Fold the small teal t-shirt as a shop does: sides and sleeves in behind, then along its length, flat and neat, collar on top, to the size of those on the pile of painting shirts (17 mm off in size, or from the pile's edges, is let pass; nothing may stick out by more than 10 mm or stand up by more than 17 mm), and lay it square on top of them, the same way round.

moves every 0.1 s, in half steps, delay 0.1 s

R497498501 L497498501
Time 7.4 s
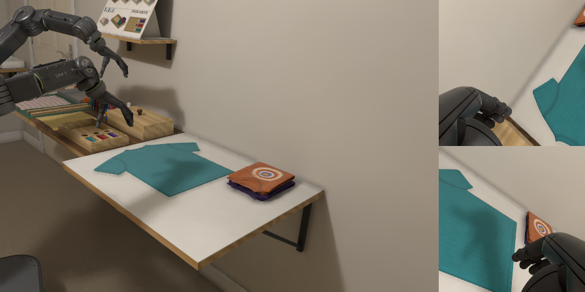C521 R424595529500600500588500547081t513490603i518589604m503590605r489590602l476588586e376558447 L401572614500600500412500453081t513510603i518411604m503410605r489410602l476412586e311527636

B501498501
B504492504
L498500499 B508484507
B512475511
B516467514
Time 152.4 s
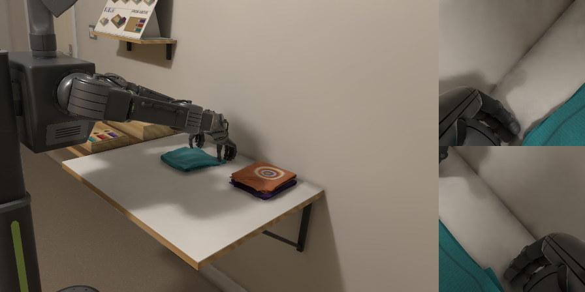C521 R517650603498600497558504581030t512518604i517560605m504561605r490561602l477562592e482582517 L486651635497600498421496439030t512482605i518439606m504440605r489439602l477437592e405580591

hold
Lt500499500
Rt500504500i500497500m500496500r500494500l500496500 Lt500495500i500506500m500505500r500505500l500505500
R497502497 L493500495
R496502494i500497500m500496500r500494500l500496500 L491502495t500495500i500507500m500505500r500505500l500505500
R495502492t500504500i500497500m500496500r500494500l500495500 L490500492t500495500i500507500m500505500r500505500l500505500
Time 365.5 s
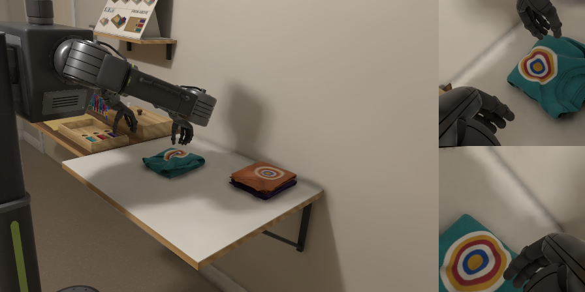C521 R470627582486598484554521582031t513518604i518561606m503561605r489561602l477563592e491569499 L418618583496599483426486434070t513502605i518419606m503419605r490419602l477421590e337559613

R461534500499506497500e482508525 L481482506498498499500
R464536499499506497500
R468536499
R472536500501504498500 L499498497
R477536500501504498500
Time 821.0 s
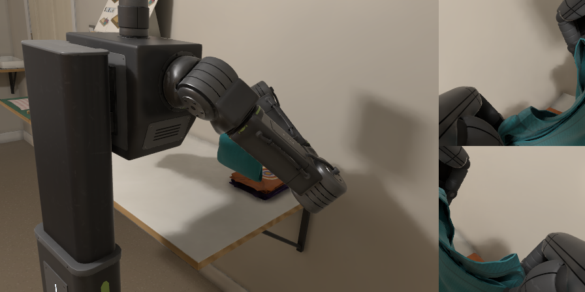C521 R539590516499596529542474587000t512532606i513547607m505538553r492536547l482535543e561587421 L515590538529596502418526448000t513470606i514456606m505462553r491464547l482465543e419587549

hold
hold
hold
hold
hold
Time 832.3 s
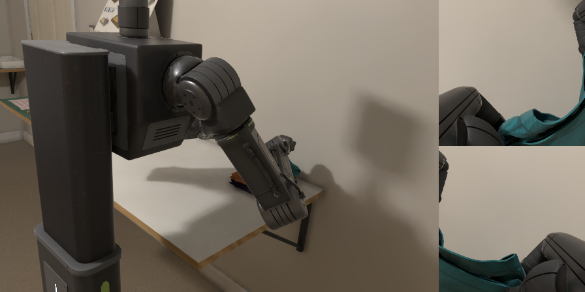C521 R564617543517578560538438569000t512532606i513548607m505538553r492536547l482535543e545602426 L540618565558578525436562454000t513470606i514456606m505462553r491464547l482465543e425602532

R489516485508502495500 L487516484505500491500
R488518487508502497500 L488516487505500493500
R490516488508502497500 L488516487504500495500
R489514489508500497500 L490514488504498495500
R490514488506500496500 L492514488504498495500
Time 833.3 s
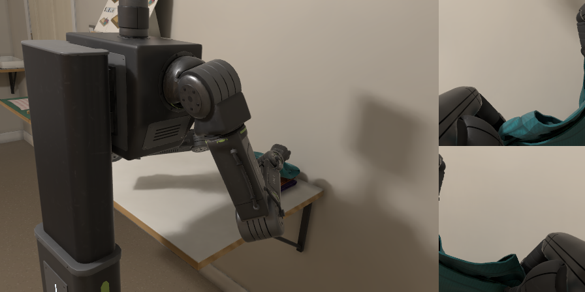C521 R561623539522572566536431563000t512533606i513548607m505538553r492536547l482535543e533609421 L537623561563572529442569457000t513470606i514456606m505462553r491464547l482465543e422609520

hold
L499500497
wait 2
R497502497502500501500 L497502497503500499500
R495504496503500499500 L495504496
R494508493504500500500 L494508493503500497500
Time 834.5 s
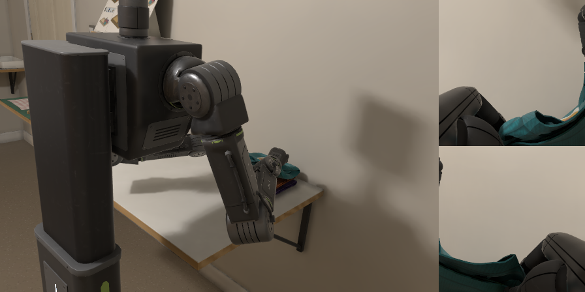C521 R560625538523569568535428561000t512533606i513548607m505538553r492536547l482535543e527611420 L535626560565569531444571458000t513470606i514456606m505462553r491464547l482465543e422611514

R489518489506502496500 L491516490505498493500
R491520490506502496500 L491520490505498493500
R491520490506502496500 L491520490505498493500
R491522490506502496500 L491522490504498495500
R493522491506502496500 L493520491504498495500
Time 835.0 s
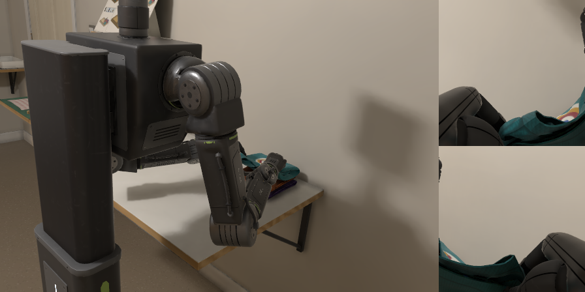C521 R558629537525566571534425557000t512533606i513549607m505538553r492536547l482535543e518614421 L534629558567566534447575460000t513469606i514456606m505462553r491464547l482465543e423614505

R492522493505502498500 L493522491504498495500
R494522493505502498500 L494520493
R494520493505502498500 L494520493503498497500
R494518493 L495518496503498497500
R493516495503502497500 L496516494503498497500
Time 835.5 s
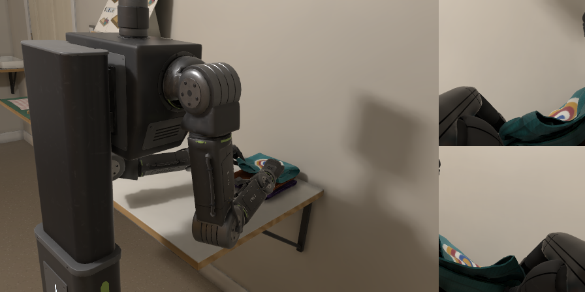C521 R557634535528563573533423554000t512533606i513549607m505538553r492536547l482535543e509615423 L533634557569563536450577461000t513469606i514455606m505462553r491464547l482465543e426615497

R495514496 L496514494
R498512495503502499500 L496512494503498499500
R497508497
hold
hold
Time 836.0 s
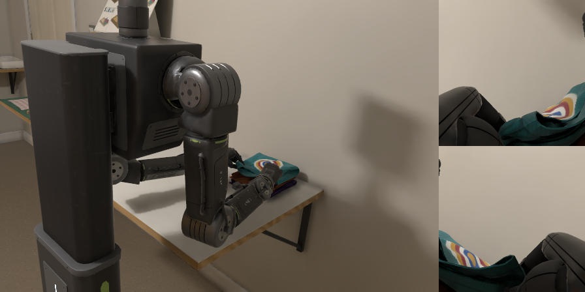C521 R557636535529561574533422553000t512533606i513549607m505538553r492536547l482535543e504616425 L532636556569561538451578462000t513469606i514455606m505462553r491464547l482465543e429615491

hold
hold
R497498501 L497498501
L497500501
R497500503 L495500502
R495500502
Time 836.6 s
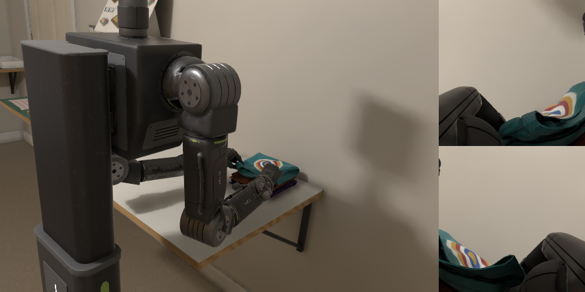C521 R556637535529561574533421552000t512533606i513549607m505538553r492536547l482535543e504616425 L532637556569561538451579462000t513469606i514455606m505462553r491464547l482465543e430615491

hold
hold
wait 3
Rt504531487i506471486 Lt503471487i505526486r500500501
Rt502513495i503486494m500498503r500498502l500500501 L498498499t501487494i502510495m500501504r500501503l500500502
Rt500493498i500505498m500498507r500499504l501498505 Lt500506498i499491499m500501507r500502506l501502506
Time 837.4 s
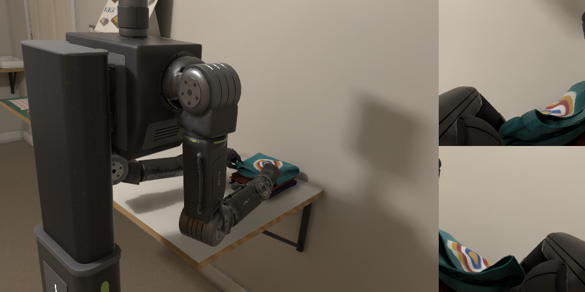C521 R556637535529561574533421552000t512533606i513549607m505538553r492536547l482535543e503615426 L532637557569561538451579462000t513469606i514455606m505462553r491464547l482465543e429615491

Rt500485498i499511498m500499508r500499505l500499504 Lt500513499i499485499m500499506r500501504l500501504
Rt500484498i499512499m500500505 Lt500514499i499484499m500500502
Ri499510499l500500501 Lt500510500m500500502r500500502l500500501
Rt500496500i500503500m500500502r500500502l500500501 Lt500503500i500497500
Ri500499500l500500501 Lm500501503l500500501
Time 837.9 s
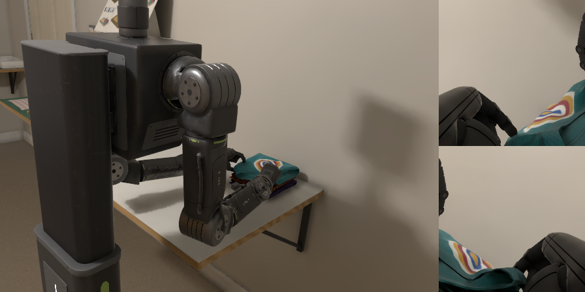C521 R556637535529561574533421552018t513518604i513561605m505536561r492534552l482534547e503615426 L532637557569561538451579462019t513482604i513439605m505463560r491466553l482466548e429615491

Rt500500501r500500502l500500501 Lr500500502l500500501
Rl500500501
R501498498t500501500r500499501l501499502
R501496498t500506499i500495500m500500499l501499501 L500496500l501500501
Rt501510498i501492499m500500497r500500498l501500498
R498496499t500507499
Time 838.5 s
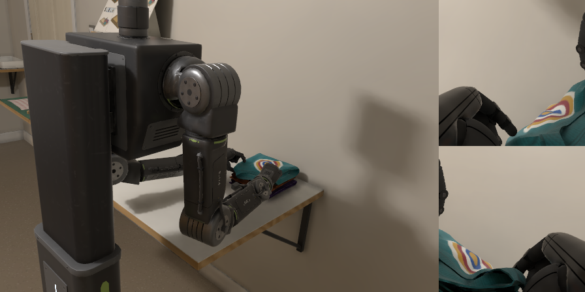C521 R556637535529561574533421552014t513521604i513558605m505536562r492534555l482533550e503615426 L532637557569561538451579462019t513482604i513439605m505464562r491466555l482467550e429615491

Ri500497499m500500497r500500497 L498496499
R498496499m500500497l500500498
Rt500499501i499501501r500501498
Ri500502501m500501500r500501499 L499498497
R498496499m500500501r500500501l500500501 L499496497
Ri500499500m500500502
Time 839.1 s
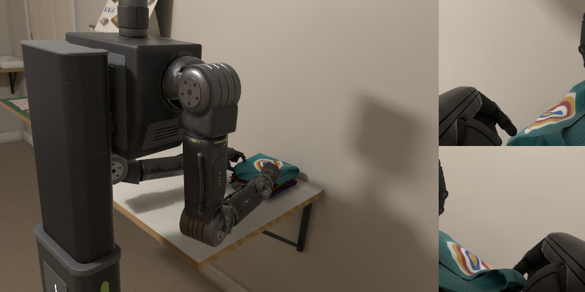C521 R556636535529561574533421552008t513525604i513555605m505536557r492534551l482533546e503616425 L532636557569561538451579462019t513483604i513439605m505464562r491466555l482467550e429615492

Ri500499500r500500502l500500502
Rm500500502
R497498497 L497498497
R495498492r500500501 L491498495
R490498486l500500501 L487498489
R487496482m500500501 L483498487
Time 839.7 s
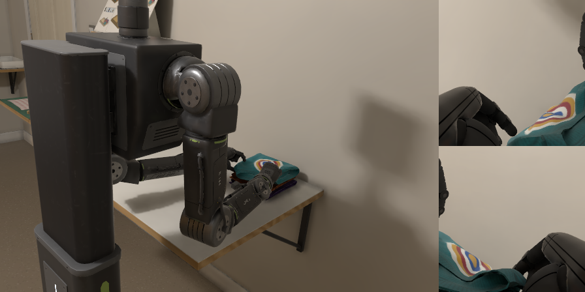C521 R556636535529561574533421552008t513525604i513555605m505536560r492534553l482533548e503616425 L532636556569561538451579462019t513483604i513439605m505464562r491466555l482467550e428616491

R487496478 L480498484
R485498477 L479498481
R484498475 L477496481
R483498472 L475496480
R482496470 L474496479
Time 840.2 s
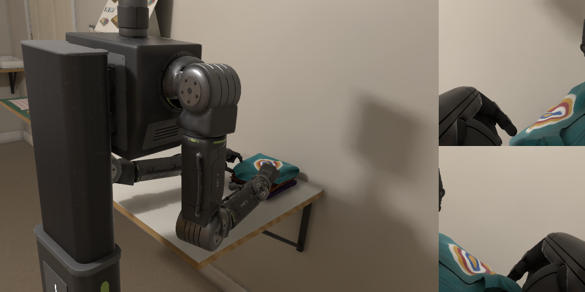C521 R553636531529561574533421552008t513525604i513555605m505536561r492534554l482533549e501616421 L528636554569562538451578462019t513482604i513439605m505464562r491466555l482467550e425616489

R482496470 L472496477
R482494470 L472494479
R482494470t500494500i499506500m500500501r500500501l501500501 L472494479
R482492470t500493500 L474492479
R482494470 L472494479
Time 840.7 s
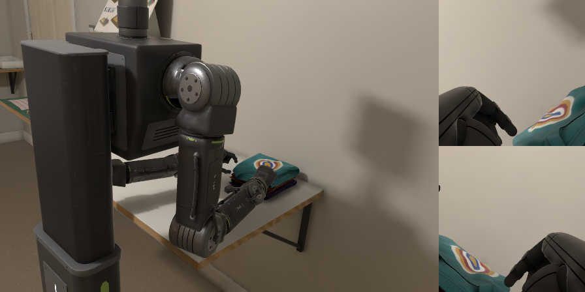C521 R550635525529561573533421552010t513524604i513556605m505536561r492534554l482533549e499616415 L523635550569561538451578462019t513482604i513439605m505464562r491466555l482467550e419616486

R483492470 L473494481
R485492471 L473494481
R485492473 L474492484
R486494475 L476492485
R487494478 L480492486
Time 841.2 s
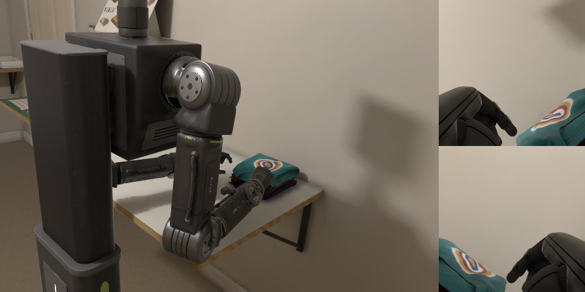C521 R547634520529561574533421553018t513518604i513561605m505536562r492534555l482533550e496615409 L518634546569561538451578462019t513482604i513439605m505464562r491466555l482467550e414615482

R489494479 L482494487
R491496484 L485496488
R495496490
L495498496
hold
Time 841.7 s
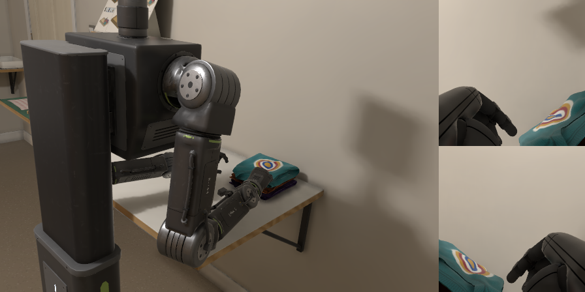C521 R545633516529561574533421552018t513518604i513561605m505536562r492534555l482533550e494614406 L515633544569561538451579462019t513482604i513439605m505464562r491466555l482467550e410614480

hold
R503492499497498501500 L500492504497502503500
R506484500492496503500 L500484506493504506500
R510474502487494506500 L501474509492506510500
R512470502484494509500e625484464 L500470511489506513500
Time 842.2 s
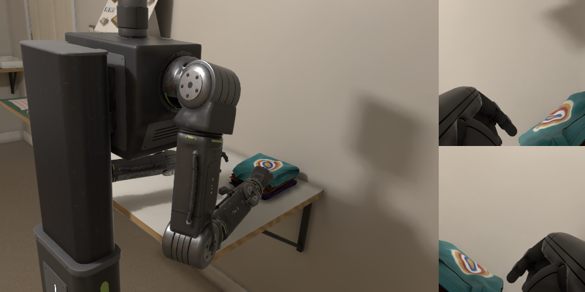C521 R546632516528563573533423554018t513518604i513561605m505536562r492534555l482533550e497614404 L515632544569563536449577461019t513482604i513439605m505464562r491466555l482467550e409614484

R515468501481494510500 L501468513487508517500
R517466500481492512500 L501468515487508518500
R521464501478492513500 L500466517485508522500
R520464503476492512500 L501464520485510522500
R522462504474490514500 L503462520485510524500
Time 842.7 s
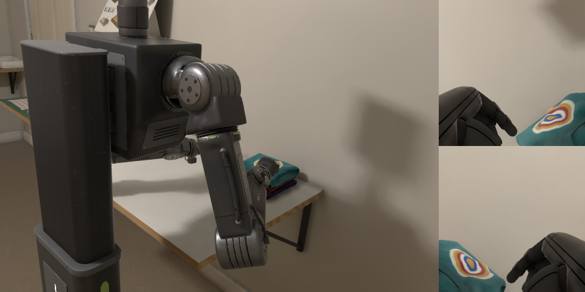C521 R549625517520573565536433565018t513518604i513561605m505536562r492534555l482533550e522610399 L515626547562573527440567457019t513482604i513439605m505464563r491466555l482467550e401610507

R524462505474490514500 L502460522484512526500
R525460507472490513500 L503460525484510526500
R529460509472490513500 L507460526483510528500
R529462513472490513500 L510462530483510528500
R531464514471490515500 L512464530483512528500
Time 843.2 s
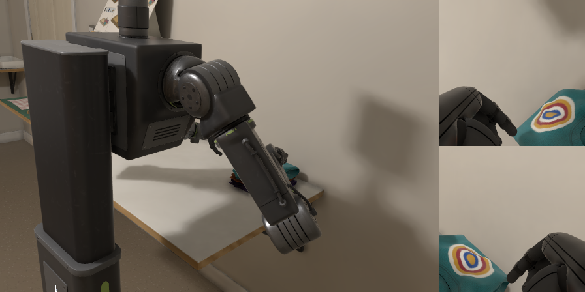C521 R553619518509585552536449578018t513518604i513561605m505536562r492534555l482533550e546599402 L516619552550585515427551455019t513482604i513439605m505464563r491466555l482467550e401600530

R534466517471490515500 L515466533483512528500
R535466520470490512500 L516468536485510529500
R536468524470490512500 L520468537485510529500
R538472525470490510500 L522470538486510527500
R537474527472490511500 L524474539486510527500
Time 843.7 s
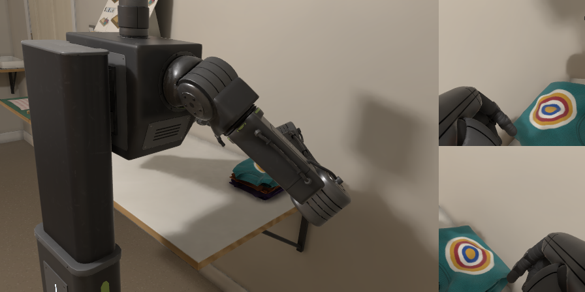C521 R560613522499594534535468588018t513518604i513561605m505536562r492534555l482533550e560587410 L519613558534594502416531456019t513482604i513439605m505464563r491466555l482467550e408589546

R536476529473490509500 L524476539488508525500
R536476529475492510500 L524478539488508525500
R536480529476492508500 L524480539489508524500
R534480528476492508500 L525482535489508524500
R532484527476492506500 L525484535492508522500
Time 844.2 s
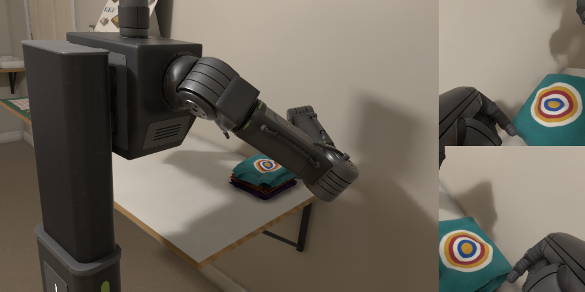C521 R567610527491598517531487594018t513518604i513561605m505536562r492534555l482533550e566579422 L523610566517598493410513459019t513482604i513439605m505464563r491466555l482467550e419581553

R531486527478494507500 L524484533492506521500
R528486523481494506500 L520486531493506519500
R526486521483496504500 L518488526494506517500
R521488519485496505500 L516488521494506515500
R515492512 L510492514
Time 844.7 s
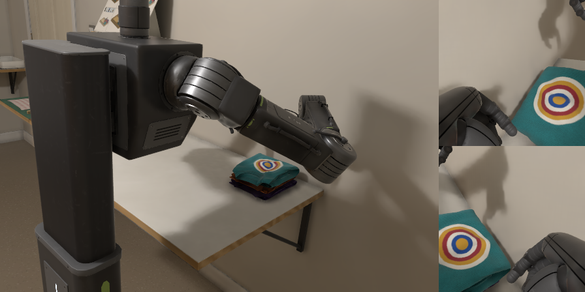C521 R573607532486599502527502596018t513518604i513561605m505536562r492534555l482533550e568574433 L528607572503599487407498463019t513482604i513439605m505464563r491466555l482467550e430575556

L505494508
R502496501498498499500
hold
hold
hold
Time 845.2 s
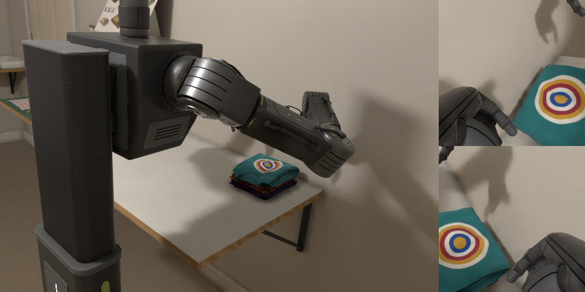C521 R575607533485599499526505597018t513518604i513561605m505536562r492534555l482533550e568572437 L529607574500599485407495464019t513482604i513439605m505464563r491466555l482467550e434573557

R498502499500506500500t500497500i500503500 L500502500500494500500t500504500i500496500
R500506500502510501500t500491500i500509500 L501504503499490497500t500510500i500491500
R500510500502516501500t500486500i500513500 L503508503499484497500t500512500i500489500
R502510501502518501500t500484500i500515500 L502510505499480497500
R502512501502522501500e497504501 L504512506499478497500
R502514501502524501500 L504514506499476497500
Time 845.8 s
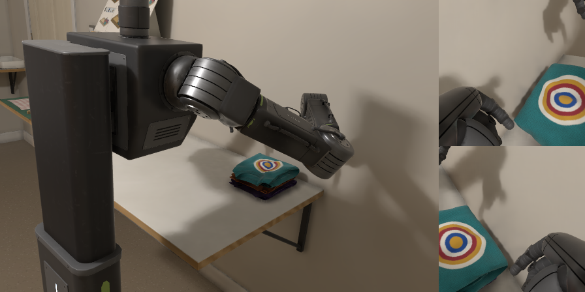C521 R575608533485599500532505595038t513505605i512574605m505536562r492534555l482533550e567573437 L529608574502599485409495458035t513493604i513428605m505464563r491466555l482467550e434574556

R502516501502526501500 L505518508499474497500
R504518501504526501500 L505518508499474497500
R503520503504526501500 L505520508499474497500
R503522503504526501500 L507522509499474497500
R503524503504526501500 L507526509499474497500
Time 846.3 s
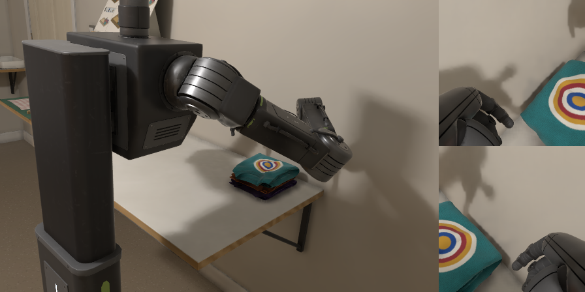C521 R576611534484599504547504588047t513499604i512579605m505536562r492534555l482533550e567575436 L531611576506599484417496444037t513495604i513427605m505464563r491466555l482467550e435576555

R504528501504524501500 L507528511500474496500
R502532501504522501500 L508530512500476496500
R501532503504520501500 L508530512500478496500
R501536503504518501500 L511534511500482496500
R501538503506516502500 L511538511500484496500
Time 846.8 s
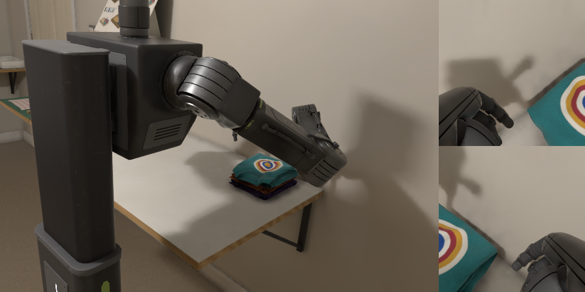C521 R577617535484598509561503580047t513499604i512579605m505536562r492534555l482533550e564579436 L533617579511598485428497431037t513495604i513427605m505464563r491466555l482467550e437579553

R501542503506512502500 L512540513500488496500
R501544503506508502500 L513542511498490495500
R499546502 L513544511500494496500
R499548502504502501500 L513546511500498496500
R497548501504502501500 L512546509500500496500
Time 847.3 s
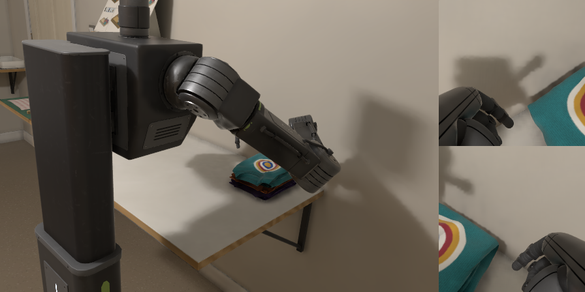C521 R577625536483598514567501575047t513499604i512579605m505536562r492534555l482533550e562583437 L536625581515598484434498425037t513495604i513427605m505464563r491466555l482467550e440582550

R497546503504500501500 L510546508500500496500
R495544502504500501500 L509544504500500496500
R494542504 L508542501
R492538503 L507540498
R492534503 L506536496501502498500
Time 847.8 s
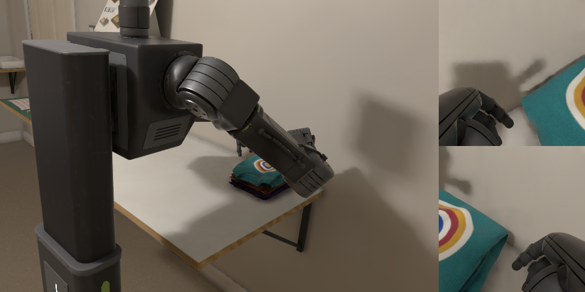C521 R577635537482597516567501574047t513499604i512579605m505536562r492534555l482533550e559586437 L538634583517597484434499425037t513495604i513427605m505464563r491466555l482467550e444585547

R492530503 L504532495
R492526503 L504526495
Re496500509 L502518494
R496508500
R498502499
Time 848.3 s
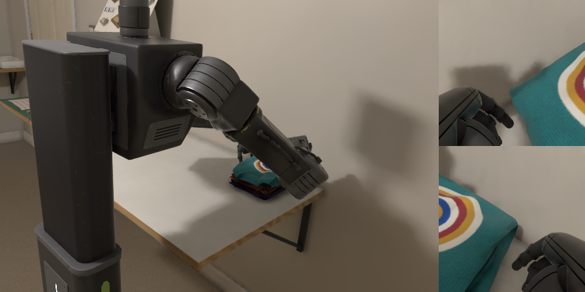C521 R576641538482597516567501574047t513499604i512579605m505536562r492534555l482533550e557588439 L539640582518597484433500426037t513495604i513427605m505464563r491466555l482467550e446586545

hold
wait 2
R498498499 L501498498
R496498500 L501498496
R495498502 L505498493
R492498503 L505498491
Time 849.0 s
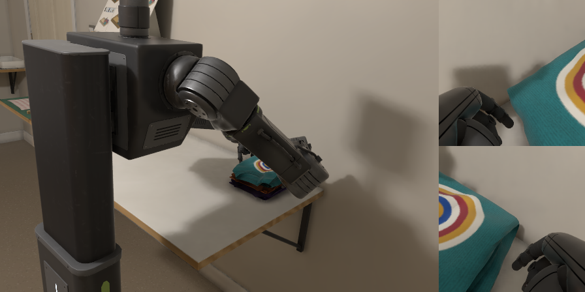C521 R575641538482597516567500574047t513499604i512579605m505536562r492534555l482533550e557588439 L540641582518597484433500426037t513495604i513427605m505464563r491466555l482467550e447586545

R492498505 L505498491
R490498505 L505496491
R489498507 L508496490
R489496507 L508496490
R489496507 L509496488
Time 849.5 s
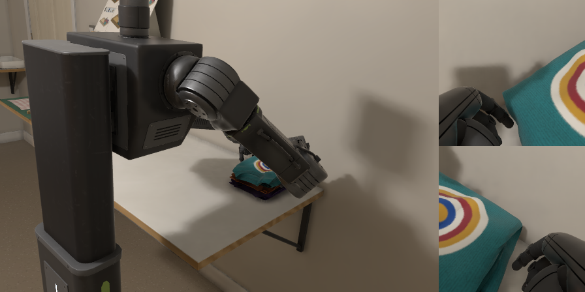C521 R574641539482597516567500574047t513499604i512579605m505536562r492534555l482533550e556588440 L541641581518597484433500426037t513495604i513427605m505464563r491466555l482467550e448586544

R489496507 L508498490
R489498507 L509496488
R489498507 L508496490
R492498505 L508496490
R492496505 L508496490
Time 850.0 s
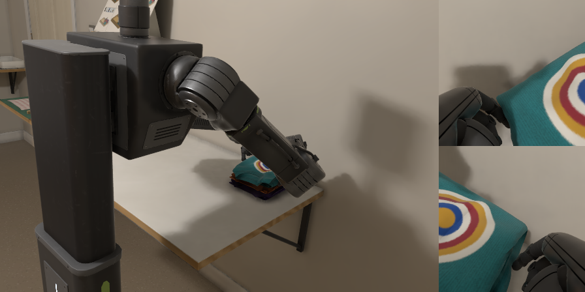C521 R572641541482597516567500574047t513499604i512579605m505536562r492534555l482533550e555588441 L543640579518597484433500426037t513495604i513427605m505464563r491466555l482467550e449586543

R492496505 L506496489
R492496505 L506496489
R492498505 L505496491
R492498503 L505498493
hold
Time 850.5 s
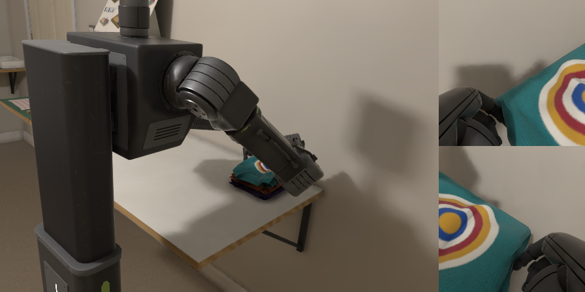C521 R571641542482597516567500574046t513499604i512579605m505536562r492534555l482533550e555588443 L545640578518597484433500426037t513495604i513427605m505464563r491466555l482467550e450586543

hold
R496498499
hold
Ri501501500
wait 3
R501498496 L494496500
R505498493i499500500 L490496503
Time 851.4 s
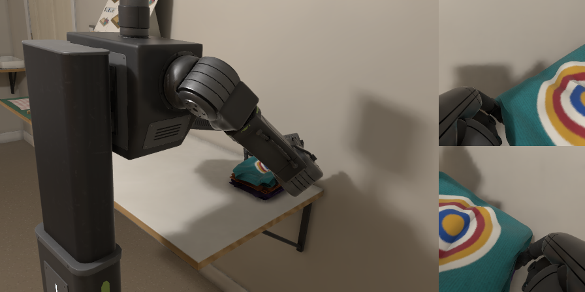C521 R570640542482597516567500574047t513499604i513580605m505536562r492534555l482533550e555588443 L545640577518597484433500426037t513495604i513427605m505464563r491466555l482467550e451586542

R508496490 L486496508
R511496487 L483498511e492494510
R514496486 L482498513e489494511
R515496484 L482496514
R515496484 L482496514
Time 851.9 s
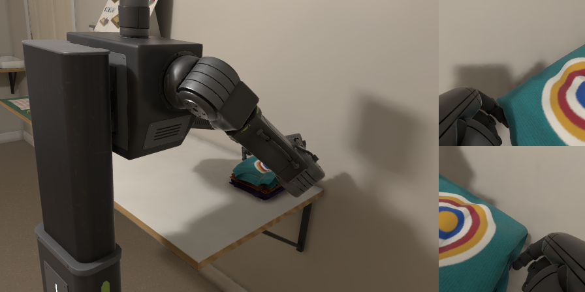C521 R572640541482597516567500574047t513499604i512580605m505536562r492534555l482533550e555588441 L543640579518597484433500426037t513495604i513427605m505464563r491466555l482467550e449586544

R515496484 L482496514
R511496487 L482496513
R509496488 L484496509
R508486490 L485486505500498500500
R506474489 L485474501501498503500
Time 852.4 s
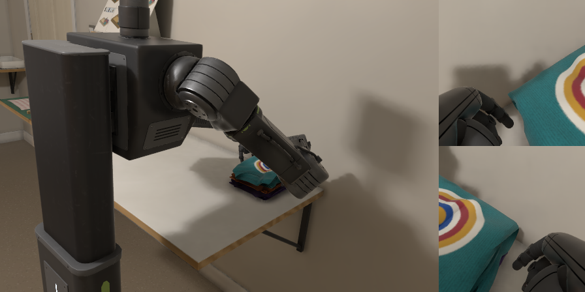C521 R575640538482597516567500574047t513499604i512580605m505536562r492534555l482533550e557588439 L540639582518597484433500426037t513495604i513427605m505464563r491466555l482467550e446586545

R505462491498502499500 L484462496501498503500
R504454491496502499500 L483454494500498504500
R504446491 L481448493
R504442491496500499500 L479444492500500504500
R504440491496496499500 L479440492500502504500
